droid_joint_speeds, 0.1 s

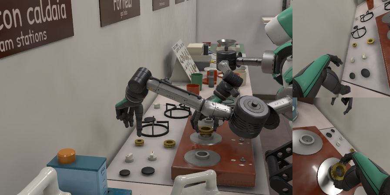R joints 101 21 -92 122 -129 85 -93, 416 74 103, 0 1 -100, 96 27 0, 53, tips 15 13 124, 24 81 125, 6 81 125, -10 42 56, -22 41 51. L joints 91 50 -56 62 97 -82 -43, 642 329 193, 0 -1 -100, -61 79 -1, 74, tips 15 -3 125, 24 -91 126, 6 -91 125, -10 -40 66, -22 -39 60. Torso joints 181. Base. Camera 327 1400 644, 23 -93 -29, -97 -23 -3

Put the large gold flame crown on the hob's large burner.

[-0.05, 0.00, -0.08, -0.01, -0.10, -0.05, 0.03, 0.60, 0.000, 0.000, 0.000, 0.000, 0.000, 0.000, 0.000, 0.000, 0.000, 0.000, 0.000, 0.000, 0.000, 0.000, 0.000, 0.00, 0.00, 0.00, 0.00, 0.00, 0.00, 0.00, 0.23, 0.000, 0.000, 0.000, 0.000, 0.000, 0.000, 0.000, 0.000, 0.000, 0.000, 0.000, 0.000, 0.000, 0.000, 0.000, 0.000, 0.000, 0.000, 0.00]
